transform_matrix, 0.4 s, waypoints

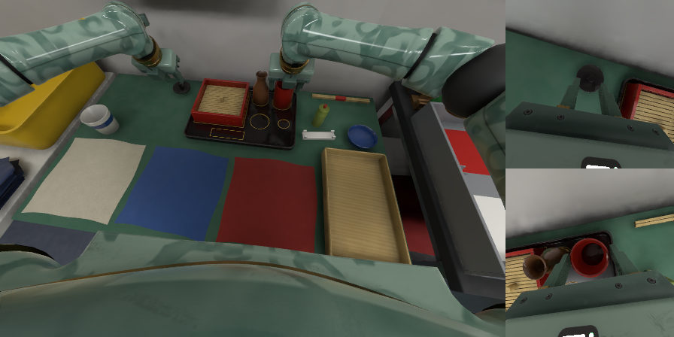R 651 -49 70, 43 1 -90, 0 -100 -1, 71. L 669 322 58, 46 0 -89, 1 -100 0, 36. Base. Head 6 64. Camera 178 6 438, 43 4 -90, 10 -100 0
right matrix: 0.904 -0.003 0.427 0.651 -0.007 -1.000 0.009 -0.049 0.427 -0.011 -0.904 0.070; gripper: 0.071
left matrix: 0.886 0.010 0.464 0.669 0.009 -1.000 0.004 0.322 0.464 0.001 -0.886 0.058; gripper: 0.036
base: 0.000 0.000 0.000
head: 0.098 1.120

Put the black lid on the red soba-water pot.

right matrix: 0.904 -0.003 0.427 0.637 -0.007 -1.000 0.009 -0.051 0.427 -0.011 -0.904 0.096
left matrix: 0.886 0.009 0.464 0.671 0.009 -1.000 0.004 0.321 0.464 0.001 -0.886 0.055
head: 0.099 1.118
